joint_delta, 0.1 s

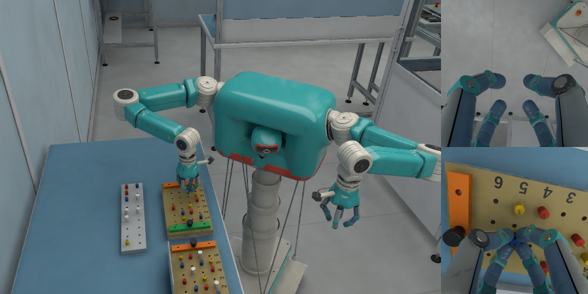R joints 77 60 -76 131 85 -83 83, 334 -188 71, 0 0 -100, 100 9 0, 8, tips 0 -10 123, 11 0 123, 0 11 123, -10 0 123. L joints 77 81 -51 108 -76 104 -42, 418 353 243, 1 0 -100, 0 -100 0, 32, tips 0 22 123, 22 0 123, 0 -23 124, -23 0 123. Torso joints 409. Base. Camera 1323 415 1045, -74 -36 -56, -46 89 4

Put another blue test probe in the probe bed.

R498501499500498502498492t500504498i495500497m500494497r505500497 L500500500500500500500501t500500500i500500500m500500500r500500500 B500500500
